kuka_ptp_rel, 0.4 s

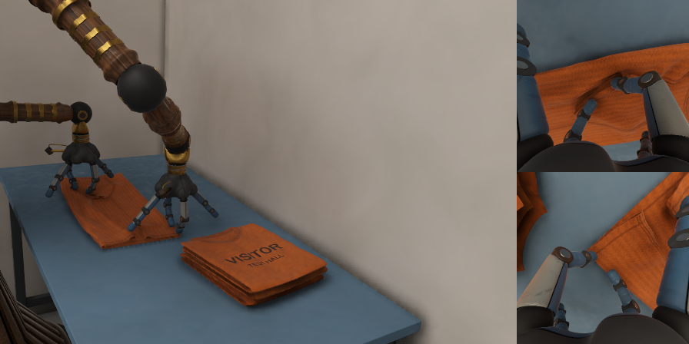R joints 61 55 -127 96 47 -64 -32, 504 -248 826, 0 0 -100, 0 100 0, 35, tips 0 -28 179, 145 0 159, 0 27 178, -144 0 159. L joints 9 -27 -11 114 -5 -87 -61, 325 189 830, 0 0 -100, -46 89 0, 46, tips 0 34 177, 145 0 159, 0 -31 176, -145 0 159. Torso joints 613. Base. Camera -124 -1631 1489, 53 79 -30, 84 -54 7

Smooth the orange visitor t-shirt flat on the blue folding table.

R: PTP_REL {A1 0.14, A2 0.95, A3 0.72, A4 2.64, A5 0.34, A6 -1.87, A7 1.07}
R: GRIP(59.0)
R: SET_thumb({thumb_x 0.0, thumb_y -4.9, thumb_z -0.3})
R: SET_middle({middle_x 0.6, middle_y 5.5, middle_z 0.6})
R: SET_ring({ring_x -0.9, ring_y 0.0, ring_z -1.6})
L: PTP_REL {A1 -1.08, A2 -0.33, A3 1.49, A4 2.82, A5 0.54, A6 -2.31, A7 -3.76}
L: GRIP(54.9)
L: SET_thumb({thumb_x 0.0, thumb_y 12.0, thumb_z 6.2})
L: SET_index({index_x 3.7, index_y 0.0, index_z -4.2})
L: SET_middle({middle_x 0.0, middle_y -18.4, middle_z 8.9})
L: SET_ring({ring_x -5.8, ring_y 0.0, ring_z -5.0})
